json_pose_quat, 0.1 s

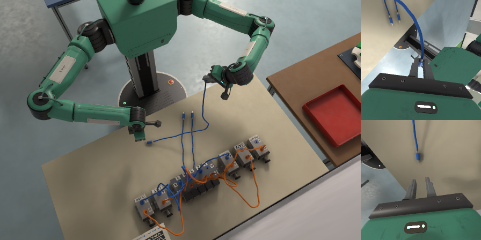R 517 -255 129, -4 -10 -99, 97 -25 -1, 24. L 502 122 341, -59 -34 -73, -52 -54 66, 13. Base. Camera 1056 -305 1389, -37 20 -91, 47 88 -1
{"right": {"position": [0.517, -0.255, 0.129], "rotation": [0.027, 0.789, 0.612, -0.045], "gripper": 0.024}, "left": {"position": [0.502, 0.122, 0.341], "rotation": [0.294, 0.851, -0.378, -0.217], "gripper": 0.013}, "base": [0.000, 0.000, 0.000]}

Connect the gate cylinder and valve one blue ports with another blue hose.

{"right": {"position": [0.525, -0.218, 0.099], "rotation": [0.110, 0.788, 0.584, -0.161]}, "left": {"position": [0.501, 0.123, 0.341], "rotation": [0.295, 0.851, -0.378, -0.216], "gripper": 0.000}}
